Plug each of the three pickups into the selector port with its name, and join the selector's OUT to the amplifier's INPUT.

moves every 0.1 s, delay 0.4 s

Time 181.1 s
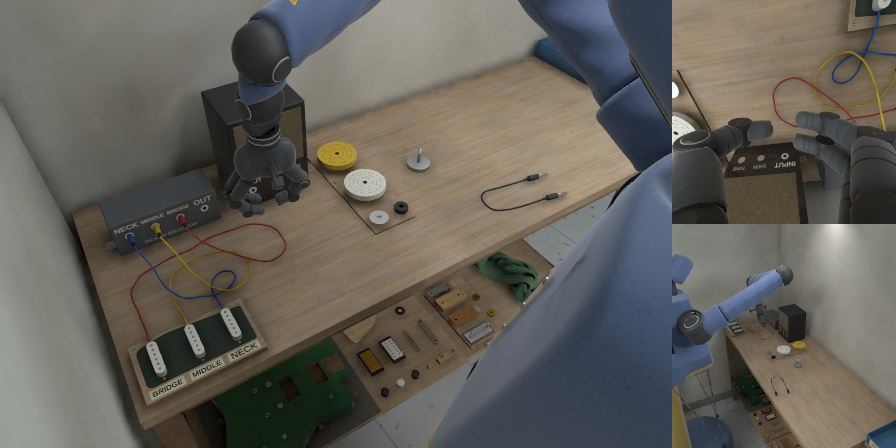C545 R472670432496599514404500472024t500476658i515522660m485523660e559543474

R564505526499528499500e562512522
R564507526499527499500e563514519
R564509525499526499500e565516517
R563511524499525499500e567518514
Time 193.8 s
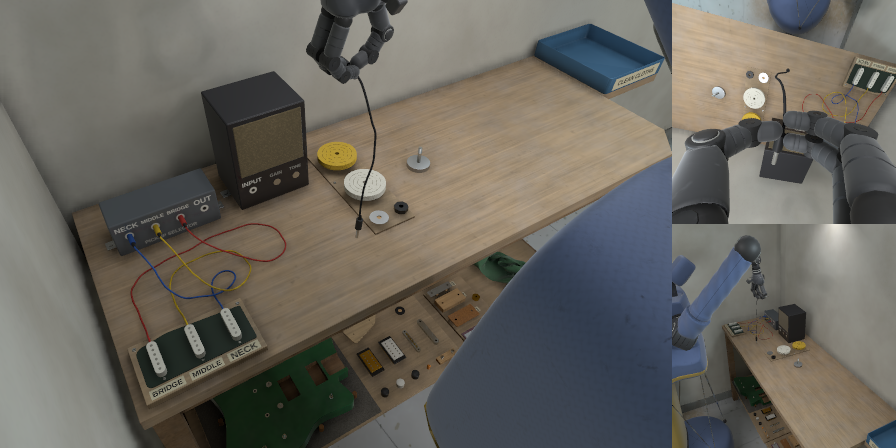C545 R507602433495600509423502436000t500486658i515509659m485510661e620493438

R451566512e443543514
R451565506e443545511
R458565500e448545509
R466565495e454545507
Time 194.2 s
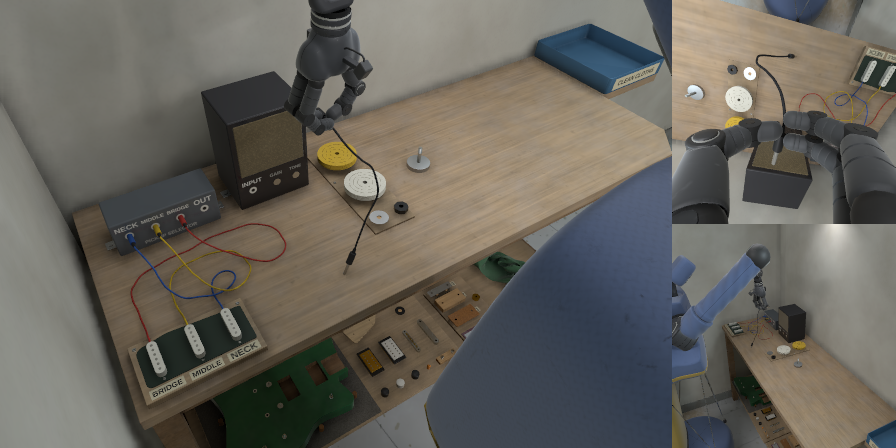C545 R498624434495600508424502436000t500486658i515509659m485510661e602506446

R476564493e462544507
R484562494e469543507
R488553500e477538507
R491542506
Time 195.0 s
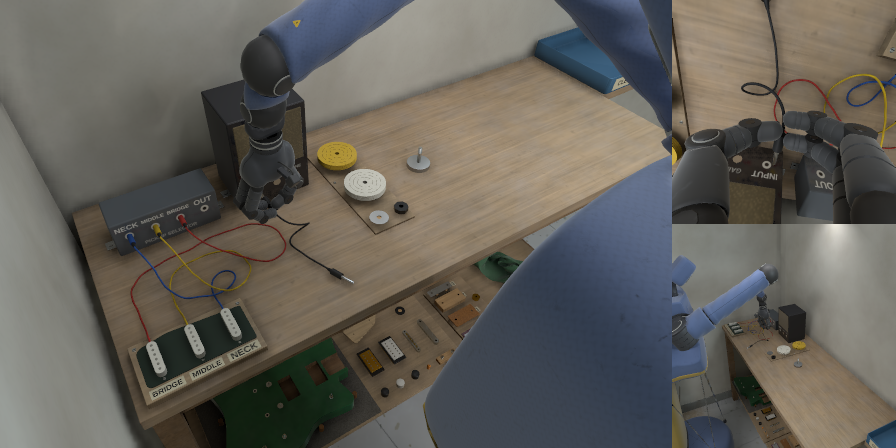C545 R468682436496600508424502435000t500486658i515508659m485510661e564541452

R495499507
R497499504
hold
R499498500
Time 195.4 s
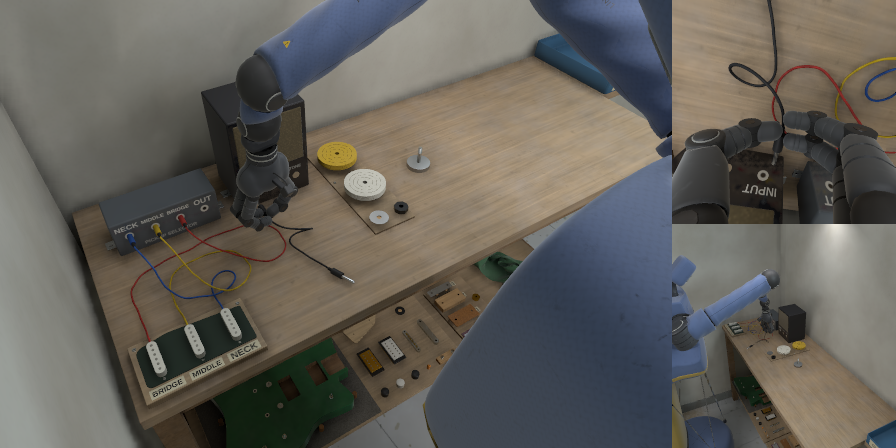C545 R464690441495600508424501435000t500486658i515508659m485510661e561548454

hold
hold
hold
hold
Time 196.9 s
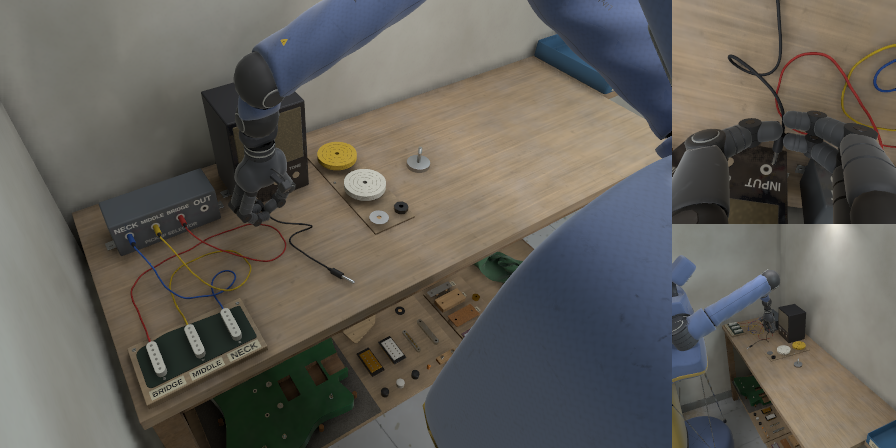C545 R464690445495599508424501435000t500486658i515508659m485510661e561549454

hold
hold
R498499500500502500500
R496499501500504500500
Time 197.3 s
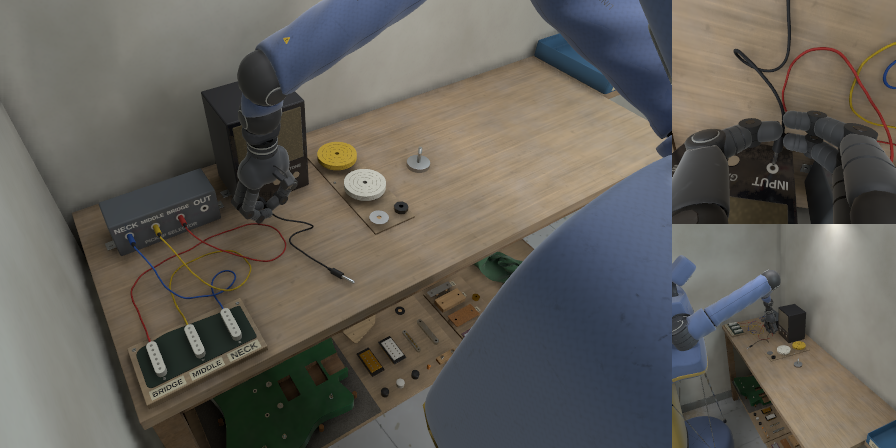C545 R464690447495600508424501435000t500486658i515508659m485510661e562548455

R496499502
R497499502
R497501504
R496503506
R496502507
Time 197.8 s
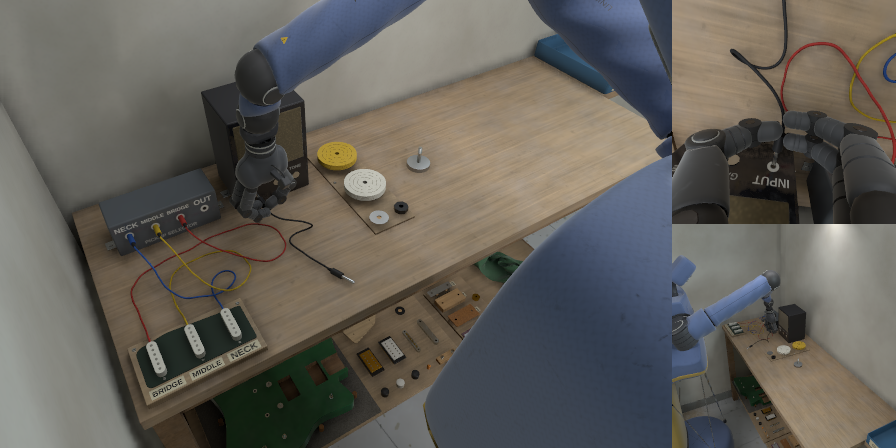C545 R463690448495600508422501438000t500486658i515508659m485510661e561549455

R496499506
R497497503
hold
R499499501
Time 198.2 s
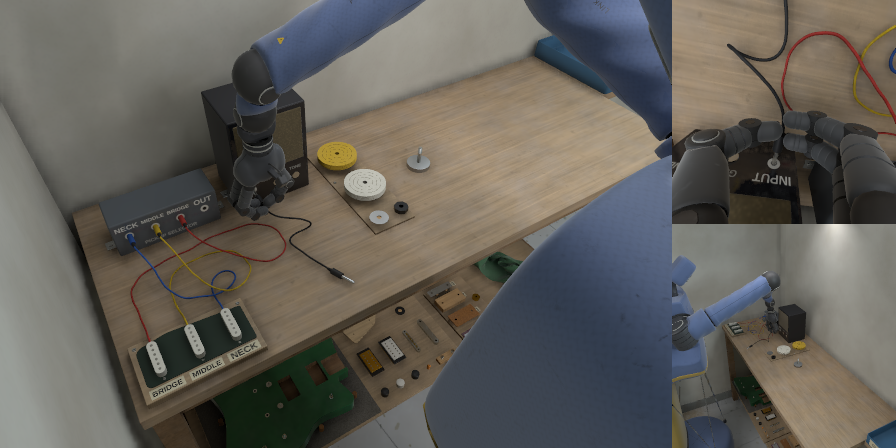C545 R462691450495600508422501438000t500486658i515508659m485510661e560550455

hold
Rt500506497i500498499m500494497
R499498502t500507496i500497498m500493496
R499498503i500496498
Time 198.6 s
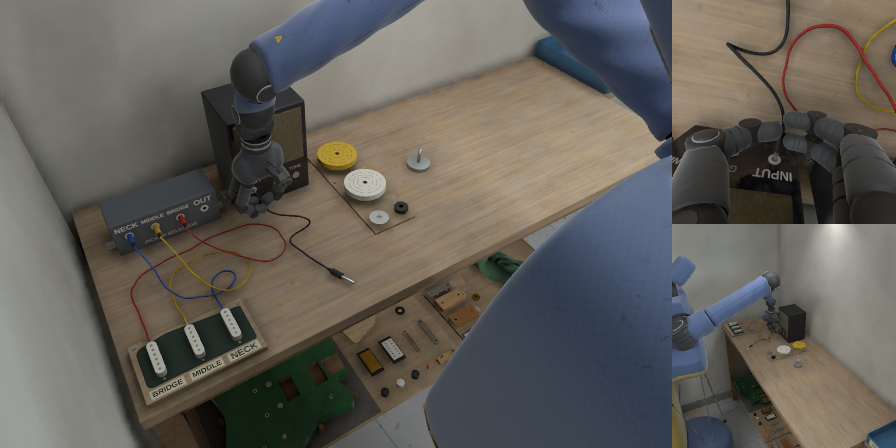C545 R461691452495600508422501438000t500487658i515508659m485510661e560551455

R498498505
R497498506m500492496
R496498508
R495499508
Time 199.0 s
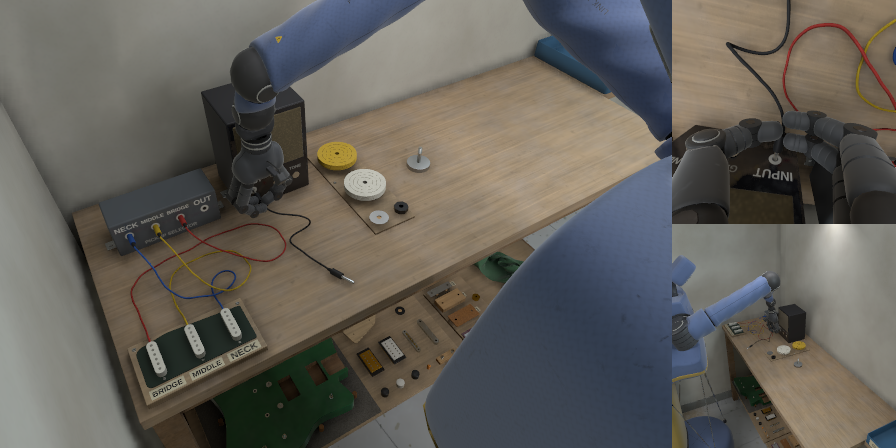C545 R461691452495600508422501438000t500487658i515507658m485510661e560551455

R494499509
R494498509e495501497
R495499509
R495499509
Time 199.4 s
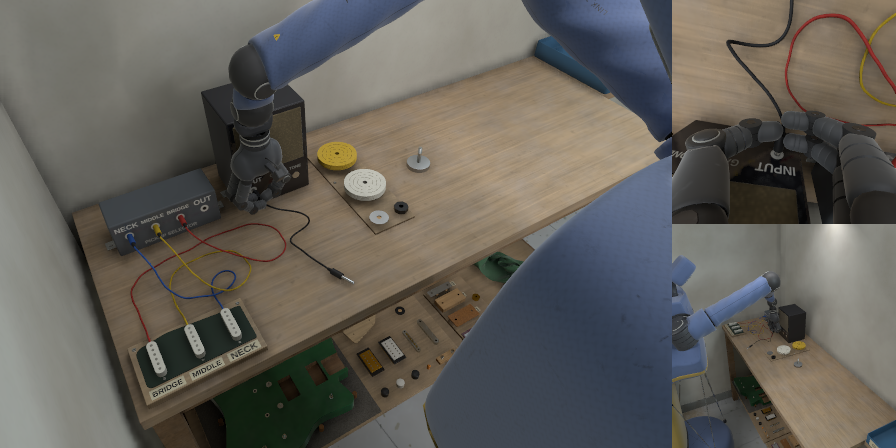C545 R460691454495600508422501438000t500487658i515506658m485511661e560551455

hold
hold
R498499503
R501498499
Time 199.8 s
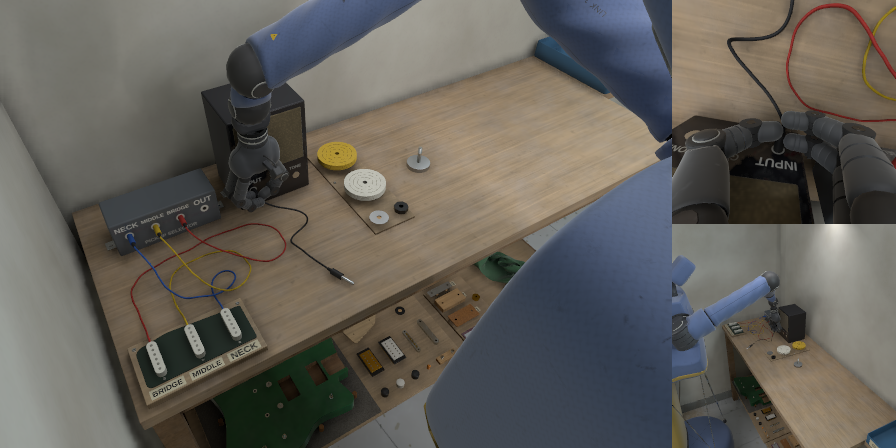C545 R459691456495600508422501438000t500487658i515506658m485511660e558551454

R501499498
hold
hold
Rt500505497i500499500m500493497
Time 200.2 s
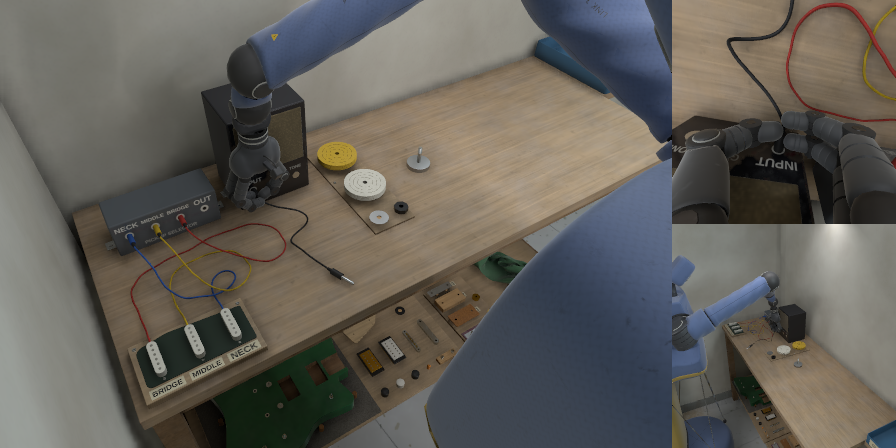C545 R459691456495599509421501438000t500487658i515506658m485511660e559552454

Rt500500499i500505501m500499498
R500499500t500495501i500510502m500506500
Rt500493501i500511502m500508500
Rt500493501i500508501m500508500
Rm500504500
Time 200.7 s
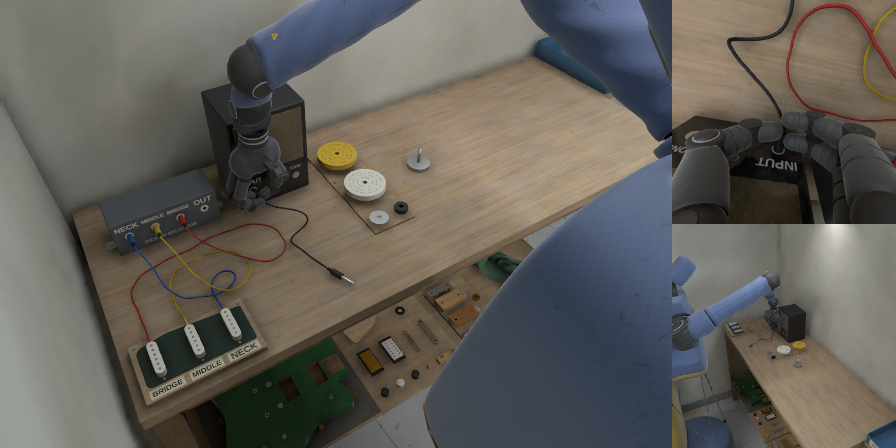C545 R459691456495600509422501438000t500487658i515506658m485511660e559551454

R501496498i500503500m500502500
R503486494t500496500i500505500m500504500
R506475489i500504500
R511471481500496500500
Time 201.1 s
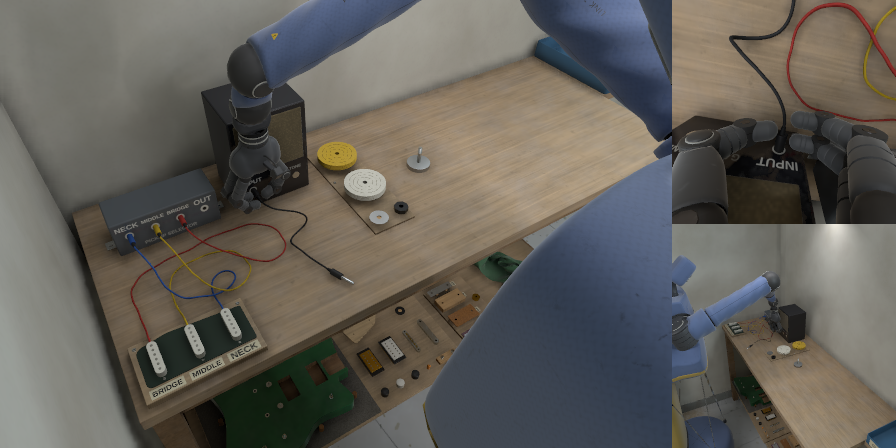C545 R459691456495600508421501438015t500480659i515518660m485519660e559551454

R516472476500490500500m500501500e513475496
R517478476500479500500e514474495
R516483478500468500500e515475495
R516487479500460500500
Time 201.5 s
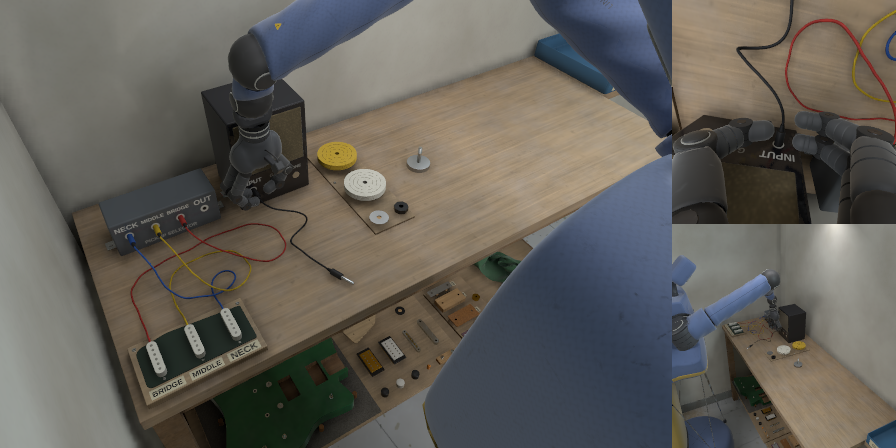C545 R461684453495599509422501438023t500476658i515522660m485522660e561548454

R516488480500455500500
R516490481500453499500e513479494
R516491482500453499500e510479492
R515492483499453500500e509480491
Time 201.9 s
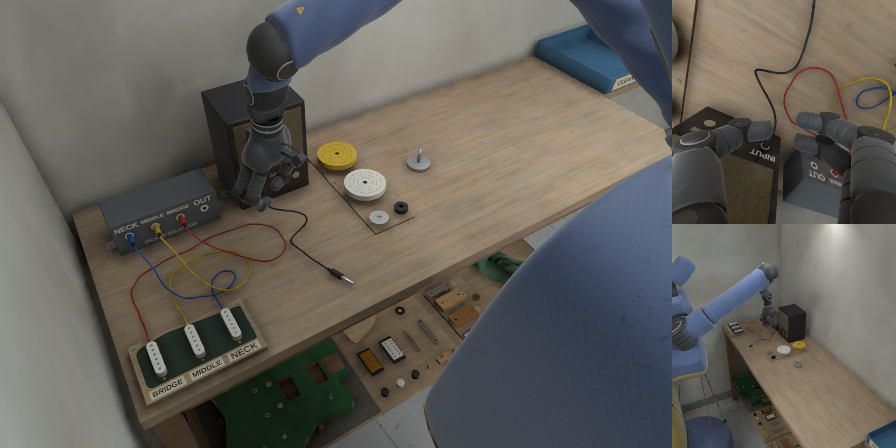C545 R467677445492599507442501418024t500476659i515522660m485523660e568536452

R514492484499452500500
R514493485500452500500
R515493485500453500500e502483487
R515494485500453500500e498482483
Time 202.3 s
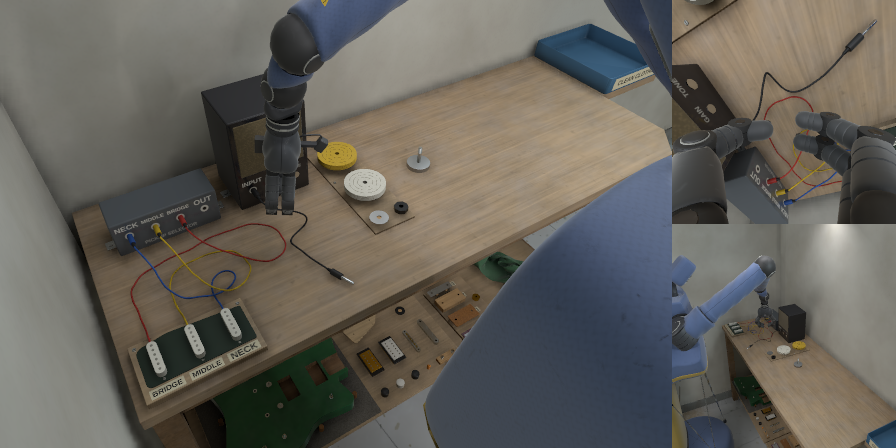C545 R475672436490599500514502401024t500476659i515522660m485523660e574526449

R514495484500453499500e495483481
R515497483500452499500e493485480
R516498483500452499500e491484478
R516499484500453500500e490484476
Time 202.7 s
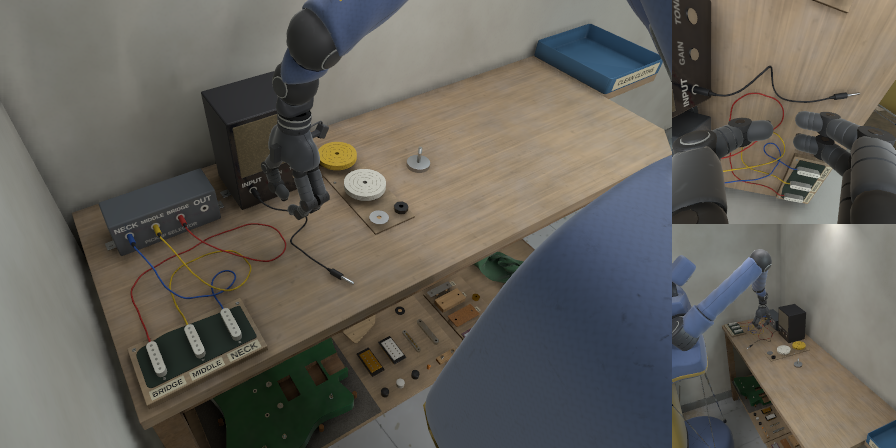C545 R480670431492599494569501427024t500476659i515522660m485523660e576517444

R517501483500453500500e487485474
R517506483500454500500e490496487
R516510483500455499500e496511509
R515517486500459499500e499524525
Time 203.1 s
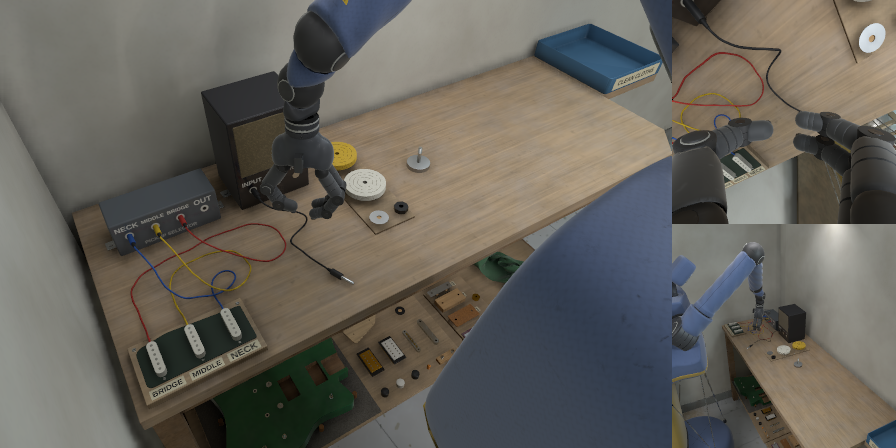C545 R487669424498600491599501488024t500476659i515522660m485523660e574509434

R512521489500465500500e497529529
R510530490500477500500e493536531
R507537491500488499500e489542531
R504537494500495499500e487538523
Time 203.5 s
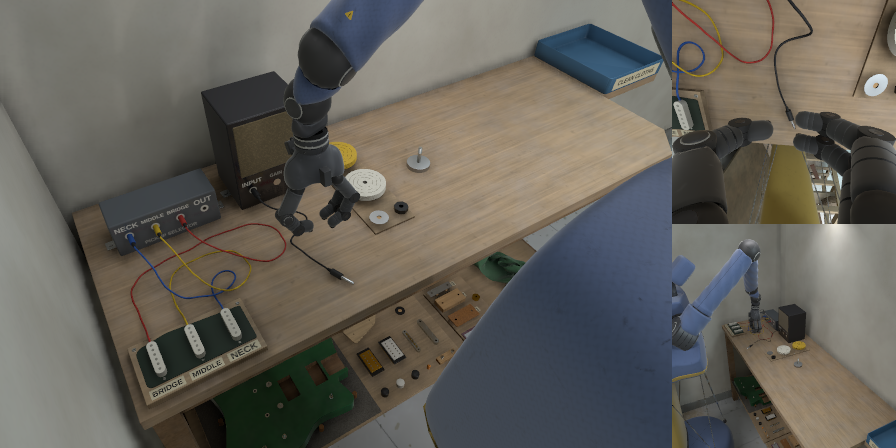C545 R495672416506600492580500559024t500476659i515522660m485523660e571507429

R501530496e490532518
R500517498e496521513
R501506498e499510507
hold
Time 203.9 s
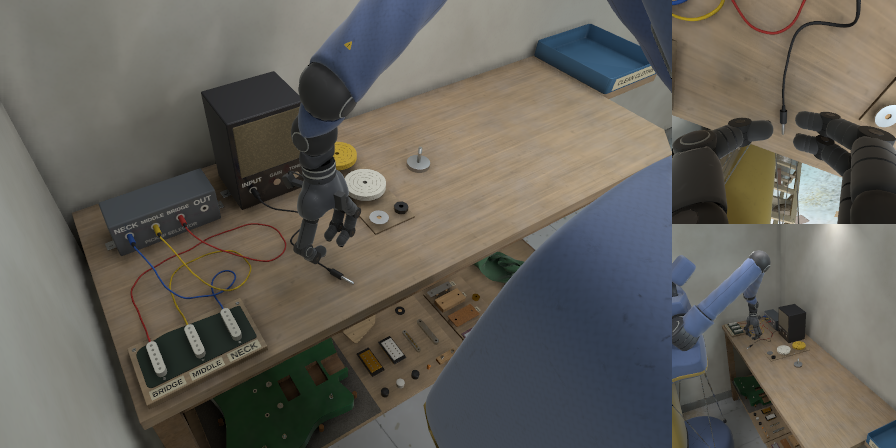C545 R499686413509599493559500580024t500476659i515522660m485523660e569521442

hold
R499506499501499501500
R498514500501498501500e496520510
R498519500e498530518
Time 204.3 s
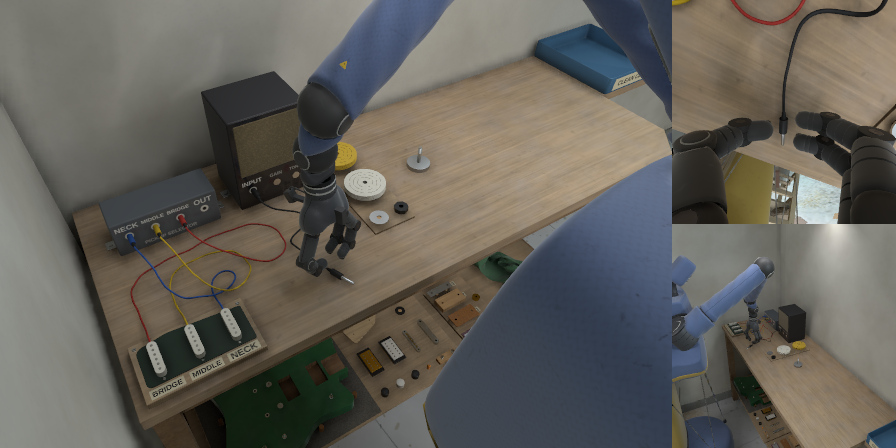C545 R499693413509599493559500581024t500476659i515522660m485523660e566530447

R499518499500499500500e497527515
R500513499
R500508499
R500504498
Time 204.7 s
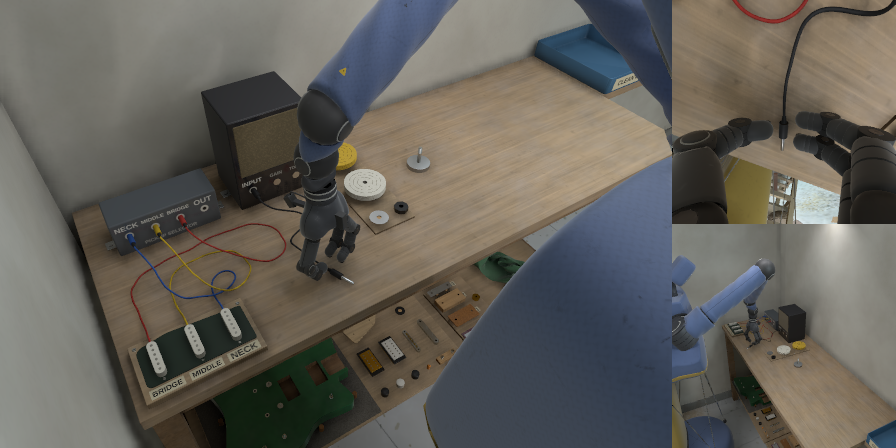C545 R499696413508600494557500582024t500476659i515522660m485523660e565532448

hold
hold
hold
Rt500506500i500497501m500495500
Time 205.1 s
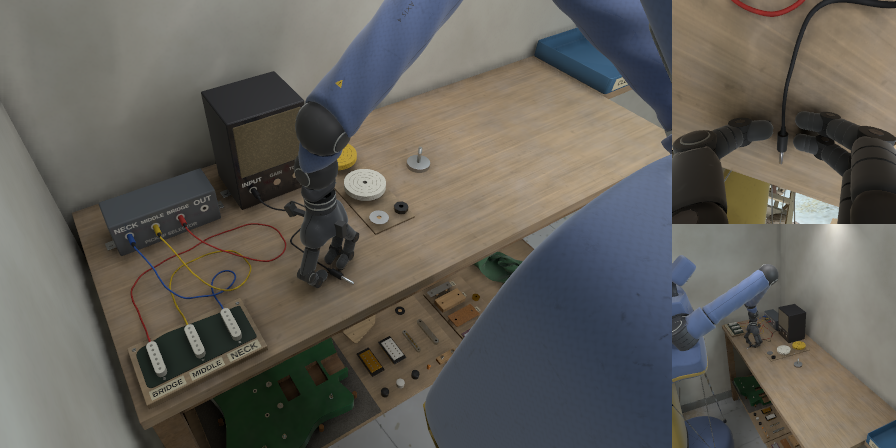C545 R499702413508600494557500582024t500476659i515522659m485523660e564540452

hold
Ri500497501m500495500
Rt500503500i500497501m500495500
Rt500503500i500497501m500495500
Ri500497502m500495500
Rt500503500i500497501m500495500
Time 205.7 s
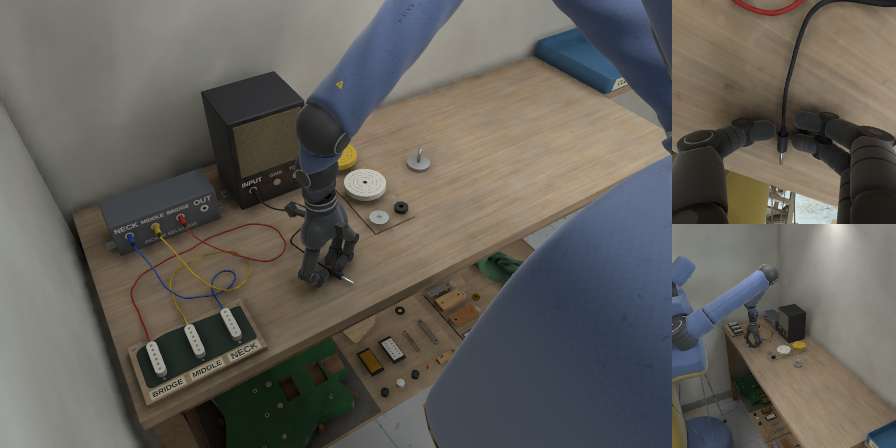C545 R499702413508600495557500582017t500480659i515520659m485519660e564540452

Rt500499500i500497501m500500499
Ri500496501
Rt500498500m500501499
Ri500496501
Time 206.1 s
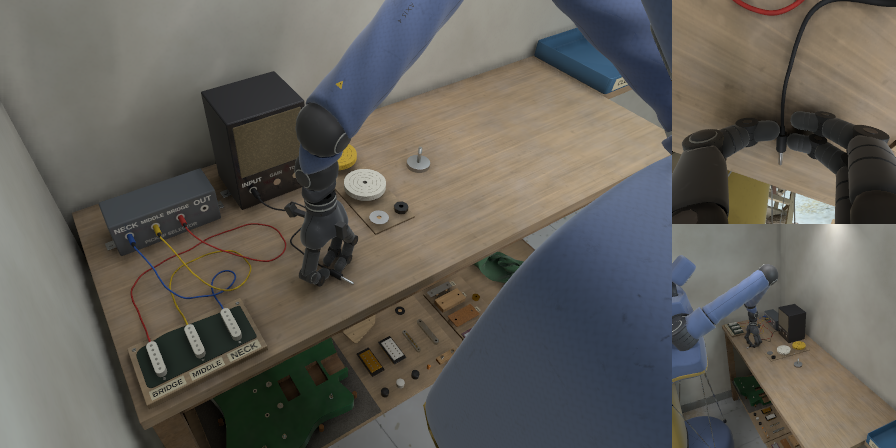C545 R499702413508600495557500582009t500483659i515516659m485514660e564540452

Ri500496501
hold
Rt500501500i500500501
Rt500503499i500501500m500499499
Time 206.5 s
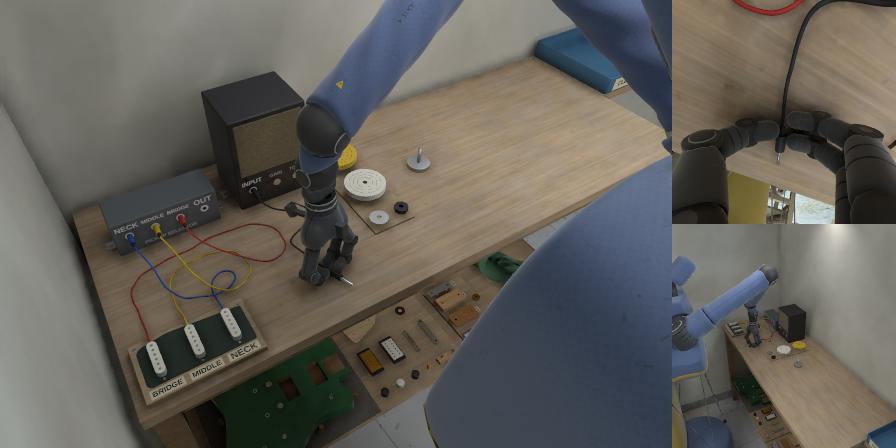C545 R499702413508600495557500582008t500483658i515512659m485514660e564540452

Rt500505498i500499500m500497499
Rt500505498m500496499
Ri500498500m500496499
R500498499i500498500
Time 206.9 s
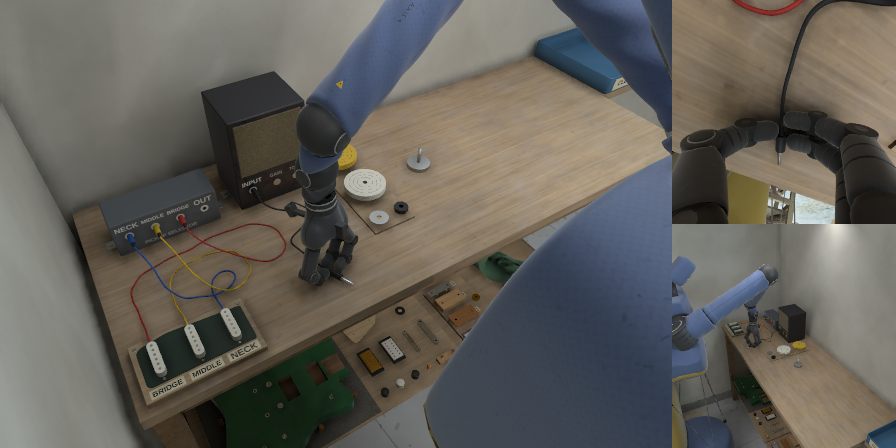C545 R499702413508600495557500582007t500482658i515509659m485514660e564540452

R500495499t500504499i500497500
R499492499t500503499i500498500
R499489499t500502499i500499500m500497499
R500487498t500502499
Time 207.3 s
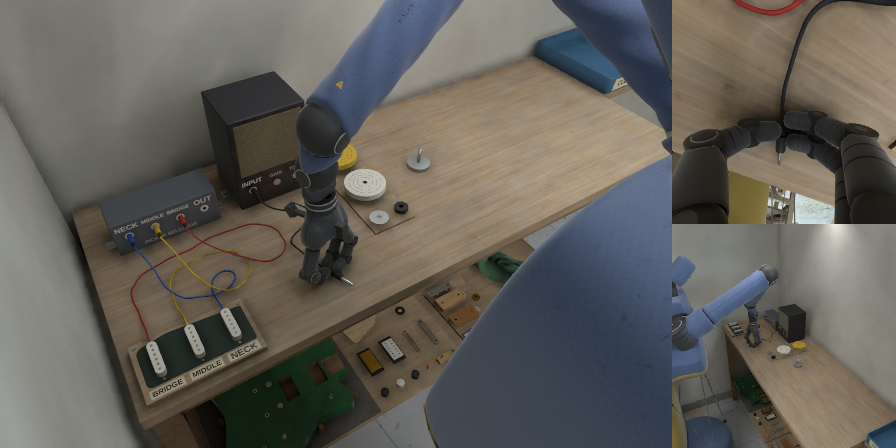C545 R499702413508600495557500582003t500485658i515509658m485513660e564540452

R500485498
R500488499
Rm500497499
R500498499
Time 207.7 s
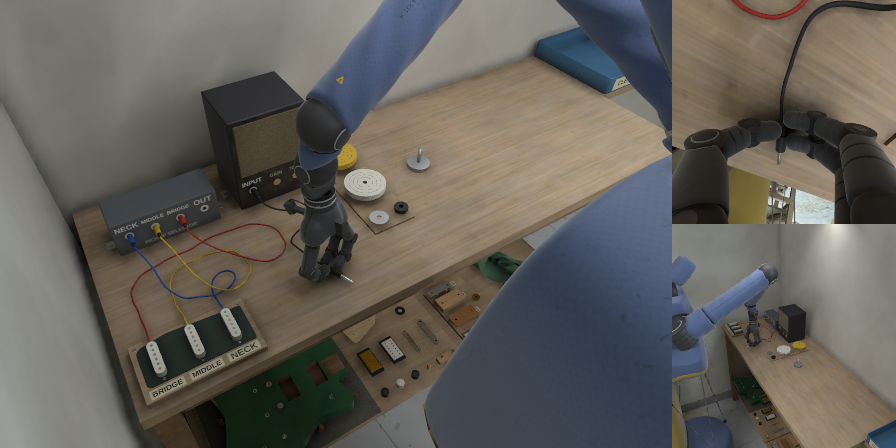C545 R499699413508600495557500582002t500486658i515508659m485513660e565538452

hold
hold
R495491499500505500500
R490482499500512500500
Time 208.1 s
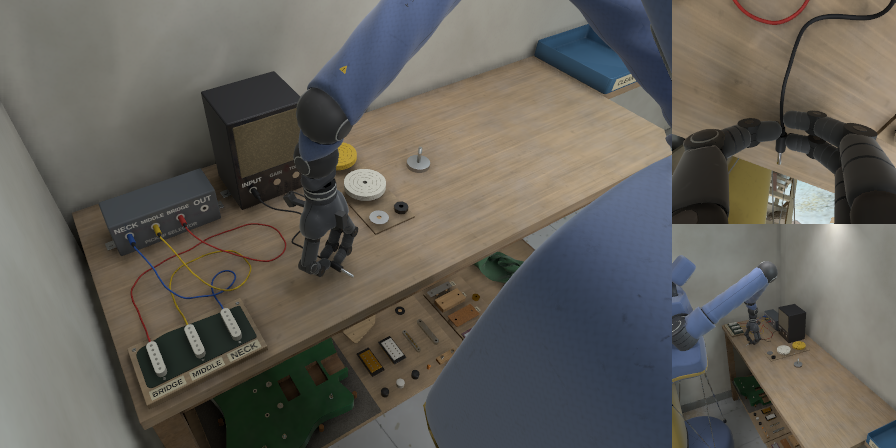C545 R499695413508600495557500582003t500485658i515508659m485513660e567535451

R486477500500524499500
R483477502500535499500e510504509
R479479502499542500500t500503499e511510513
R478483502499546500500i500498499m500496498e510514515
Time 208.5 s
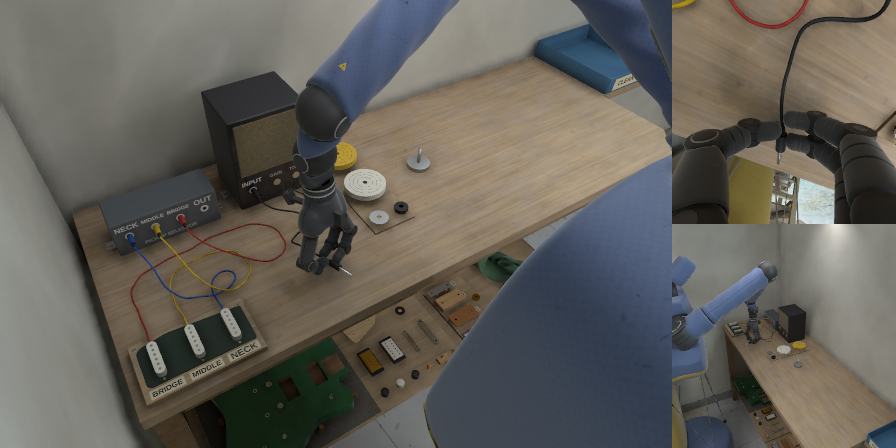C545 R498693413508600494561500579003t500485658i515508659m485513660e567535451

R478487502499547500500t500504498e508518515
R478490501499547500500i500497499m500495498e506520514
R478492500499548500500t500505498
R478494500499548500500
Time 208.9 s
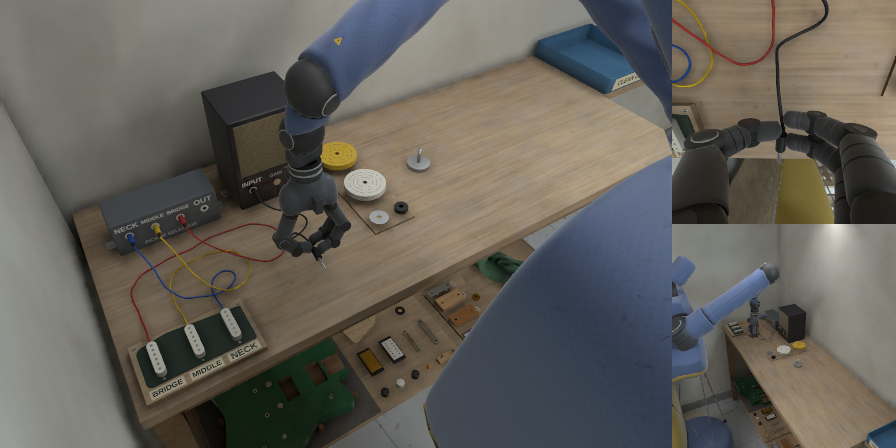C545 R491685414505599491589500546003t500485658i515508659m485513660e571536454

R478496501500548500500m500495498
R478497501500547500500e494519506
R479499500500547500500i500497498e492517503
R478500500500548501500e490518502
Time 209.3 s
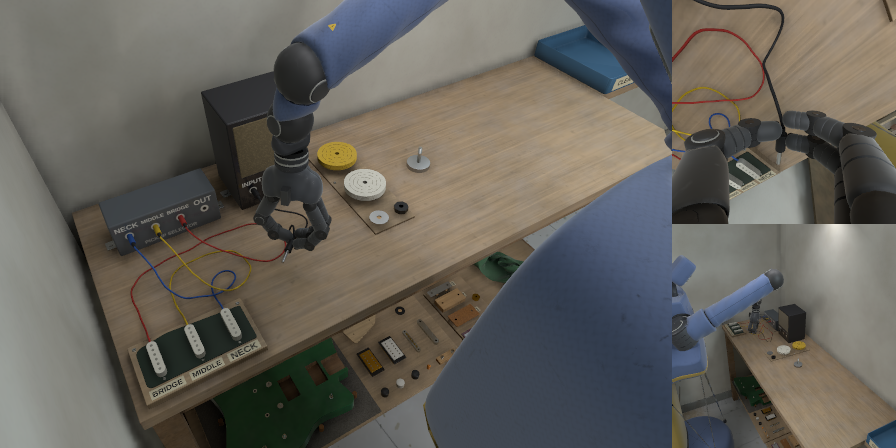C545 R482680415497599489598500479002t500486658i515507659m485513660e574543460

R478502500500548501500e486520500
R478503500500547500500e482519497
R477505500500547500500e478520494
R476506501501548501500e476520492
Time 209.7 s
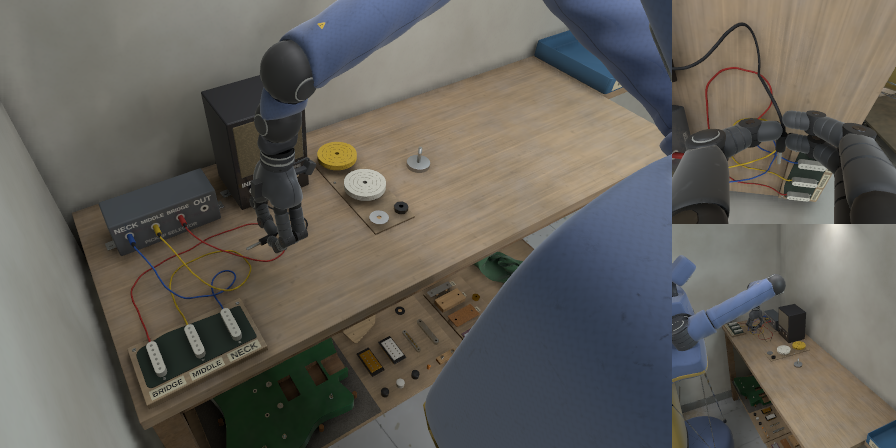C545 R471679416490599493554500416001t500486659i515507659m485513660e572551463

R475507502501548501500e473520489
R475509504501547500500e472520487
R475510506501544500500e471517484
R475511508501538500500e472504479
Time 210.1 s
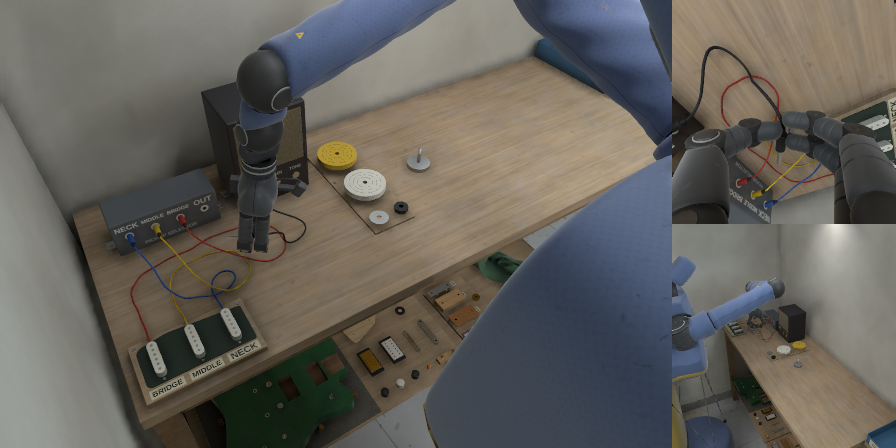C545 R462681417487599501488500401001t500486659i515507659m485513660e565559462

R475511514501526501500e477500481
R476510520501515501500e483506487
R480507523500507501500
R486503521
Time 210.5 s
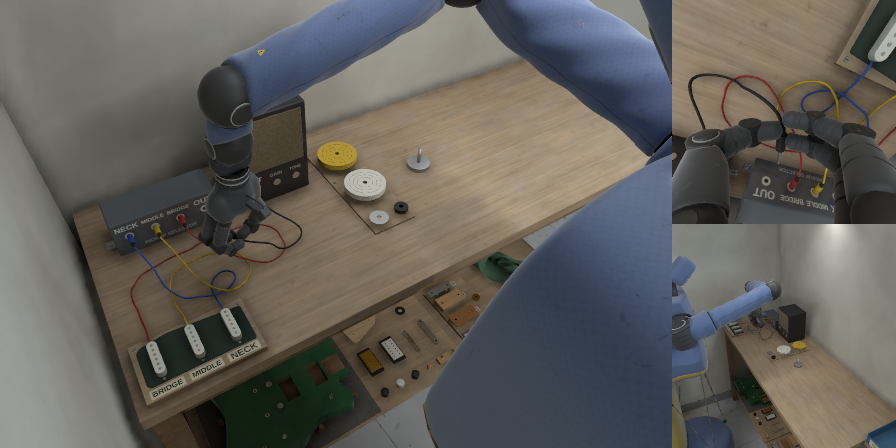C545 R451686420491599510429501429001t500486659i515507659m485513660e553567456

R493500513i500498499
Rt500502499i500499500m500496499
Rm500497499
R501498499501500500500
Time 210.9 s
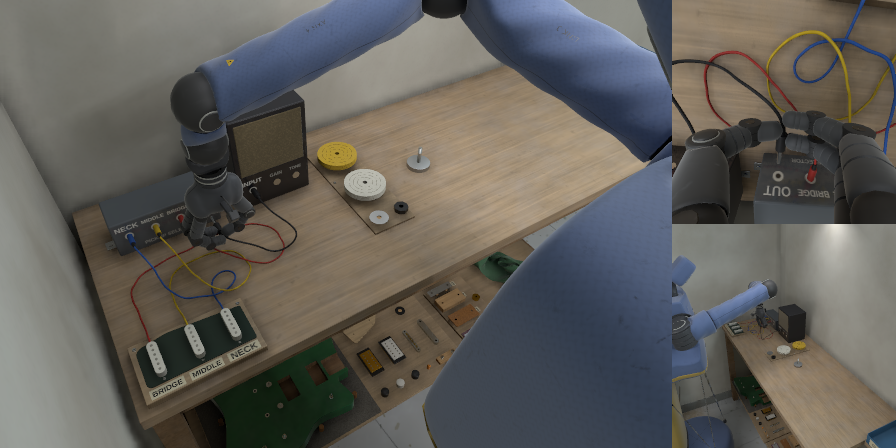C545 R442690427493599512416501445001t500486659i515507659m485513660e545568450

R500498500
R497498502
R495498504
R495498505
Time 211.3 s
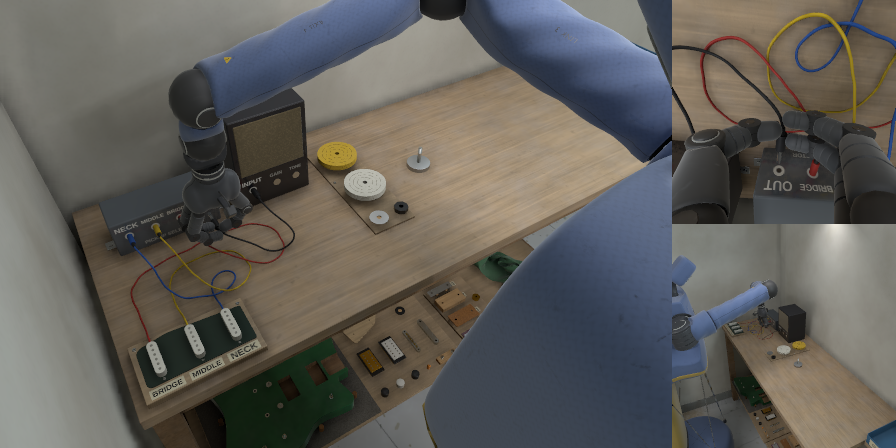C545 R440690430493599512416500445002t500486659i515507660m485513661e545569450

R496499505
R496501506
R496503507
R496501507
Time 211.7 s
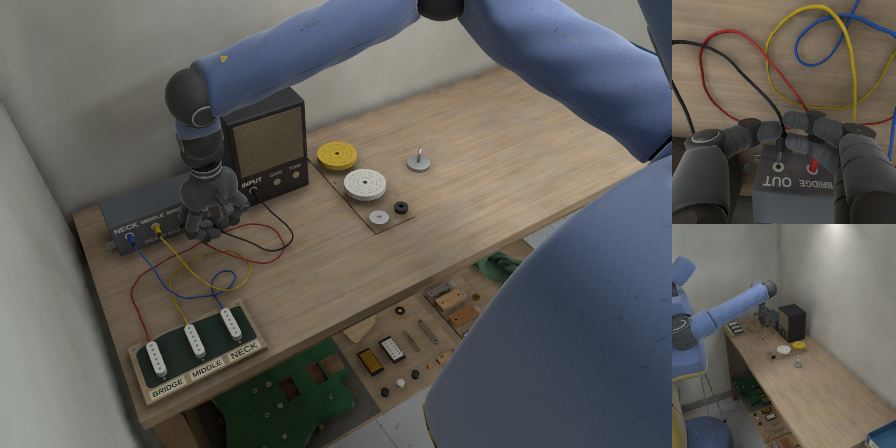C545 R439690432493599512416501445002t500486659i515507660m485513661e544569449

R496498507
R498498504
hold
hold
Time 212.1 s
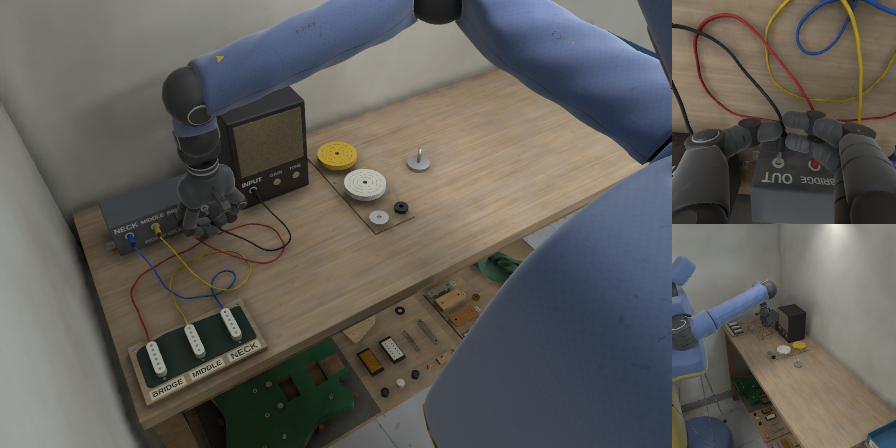C545 R437691435493599512416501445002t500486659i515507660m485513661e543570448

hold
R500498500t500503498i500498499m500496498
R499498501t500504498
R499498503
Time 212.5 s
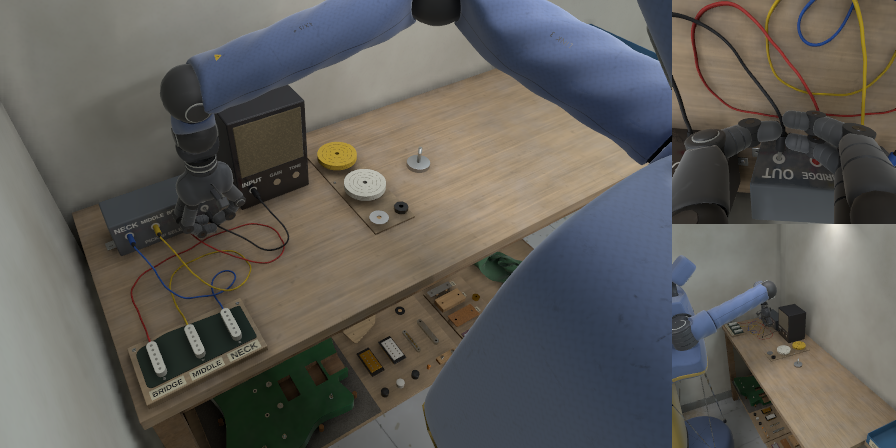C545 R436691436493599512416501445002t500486659i515507660m485513661e542571448

R498498506i500498499m500495498
R496498508t500505497
R495498510i500497499m500494497
R494498511t500506497m500493497
R494498512t500507496i500496498e496501497
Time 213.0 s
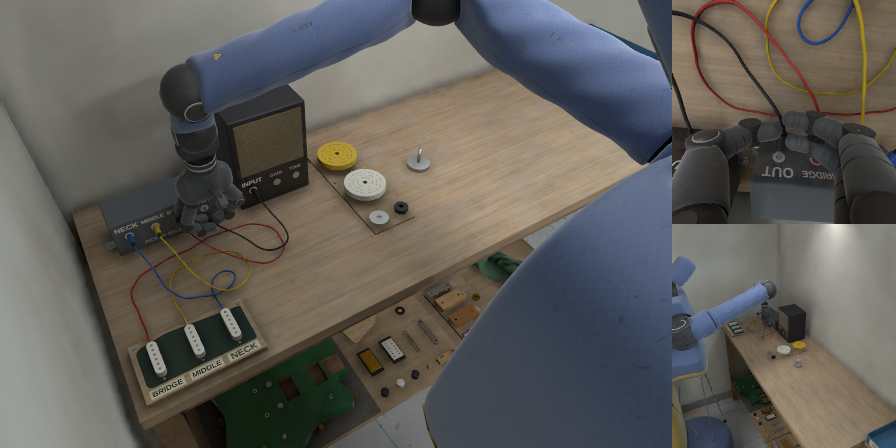C545 R436690437493599512416501445001t500486659i515507660m485513661e542571448

R494498510t500508495i500495497m500492496e497500497
R495498508e497500497
hold
R498497504
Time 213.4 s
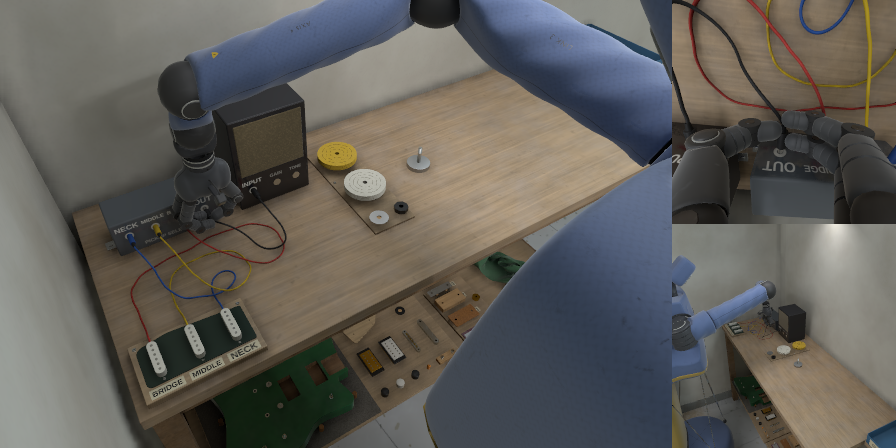C545 R434690440493599512416501445001t500486659i515506660m485512661e542572447

R498497503
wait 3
R497497504
hold
R497497504
hold
hold
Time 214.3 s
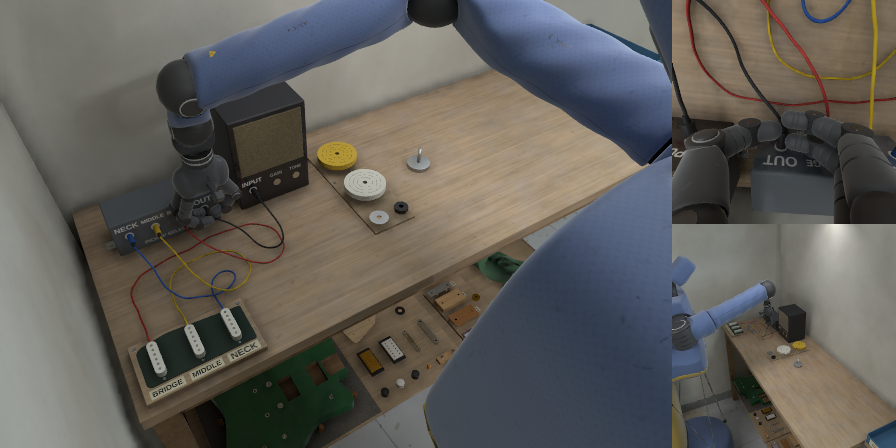C545 R433691442493599512416501445001t500486659i515506660m485512661e541571447

R499497501
R500497499
R500497498
hold
R500497499
hold
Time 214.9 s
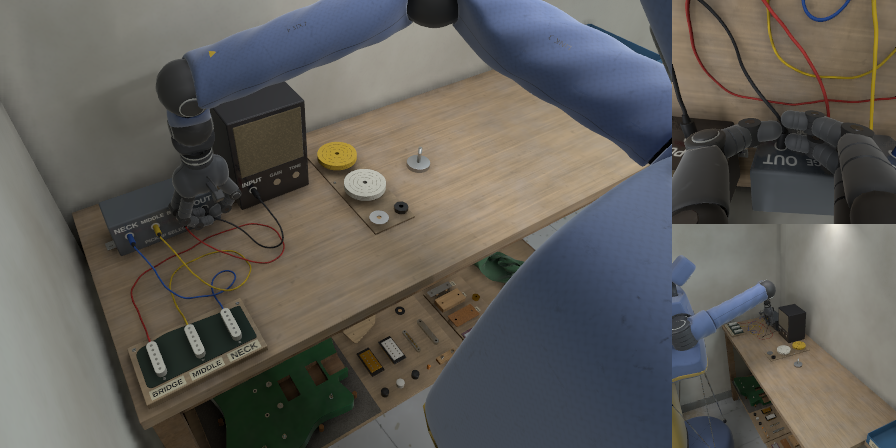C545 R433691442493599512416501445001t500486659i515506660m485512661e541571447

hold
Rt500505496i500500498m500495497
Rt500499498i500507500m500502499
R500497500t500495500i500512501m500506500
Rt500495500i500511501m500506500
Rt500495500
Rt500498500i500503500
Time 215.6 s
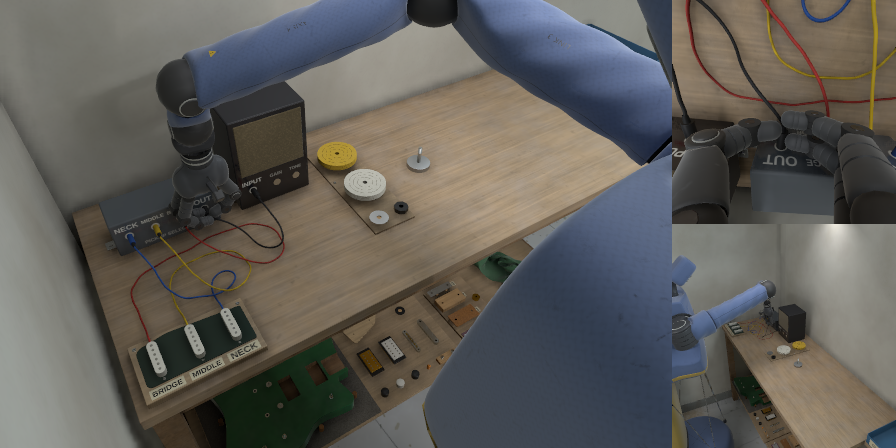C545 R433690442493599512416501445001t500486659i515506660m485512661e541571447

R501497498t500498500i500502500m500503500
R503487495t500490500i500510500m500511500
R506475491t500489500i500511500m500512500
R511464482
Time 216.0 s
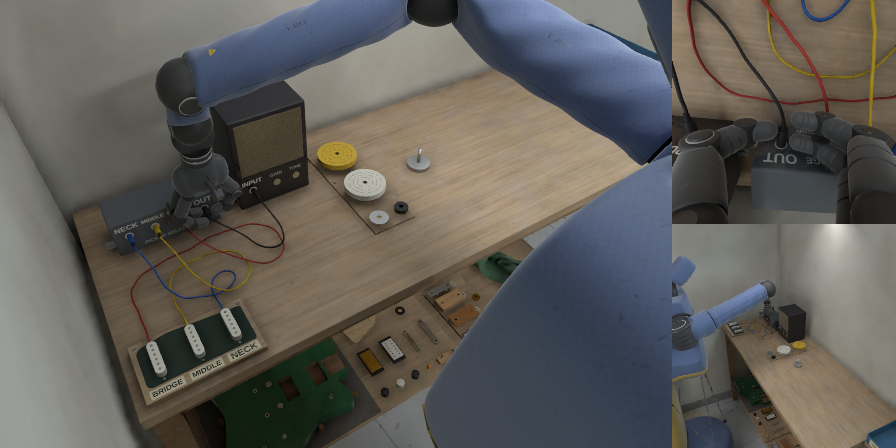C545 R433690442493599512416501445014t500481659i515517660m485518660e541571447

R516458474t500496500
R520458468e513470500
R522460464e513462495
R523464462e512459491
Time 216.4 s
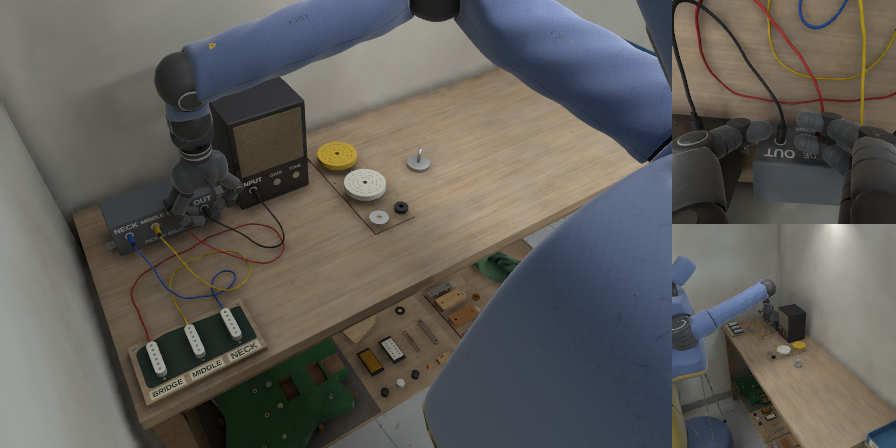C545 R433687441493599512416501445028t500474659i515524660m485524660e542568447

R523468463e510467492
R519476469e508480496
R514483477
R508492487
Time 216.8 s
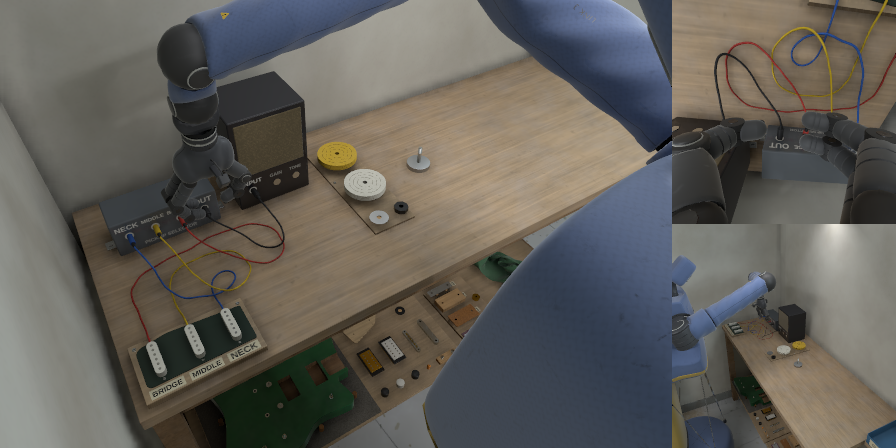C545 R441669428492599513416500445040t500468659i515530660m485531660e548554447

hold
hold
hold
hold
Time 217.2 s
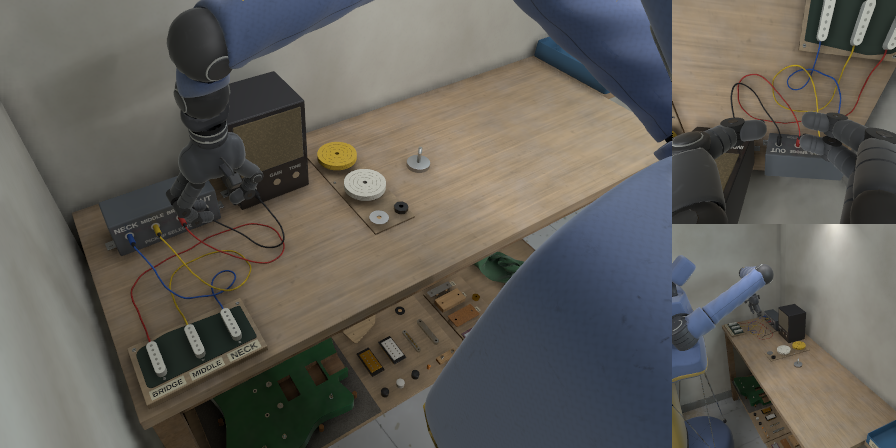C545 R449658415492599513416500445040t500468659i515530660m485531660e552543444

hold
hold
hold
hold
